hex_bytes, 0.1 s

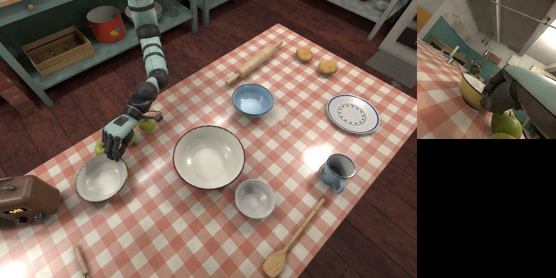R -302 664 345, -29 76 -59, -34 -65 -68, 0, tips 15 41 123, 21 54 125, 5 55 125, -11 40 63, -27 38 58. Base. Camera 717, 0 85 53, 100 0 0

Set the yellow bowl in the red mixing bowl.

8058487B17E08017FCFFF800800800800800800800800800800800800800800800800800800
